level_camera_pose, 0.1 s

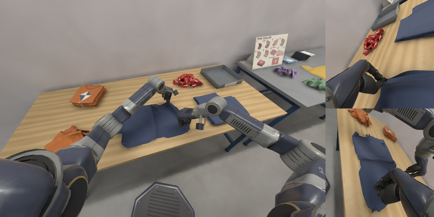R 114 539 344, 0 100 0, -87 1 49, 0, tips 14 47 119, 25 52 126, 3 48 125, -13 51 122, -28 53 109. L 37 541 550, 0 100 0, -50 0 -87, 0, tips 13 -43 123, 21 -48 125, 8 -50 126, -13 -47 122, -27 -49 109. Base. Head 9 49. Camera 1430, 0 75 66, 100 0 0
R528635336500600500413501549000t500500500i500500500m500500500r500500500l500500500 L509635388500600500450500413000t500500500i500500500m500500500r500500500l500500500 B500500500 E500500

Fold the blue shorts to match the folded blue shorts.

R529635337500600500413500549002t497488502i502506501m499509502r500507501l499507501 Lt508464478i497522489m497512493l499501500
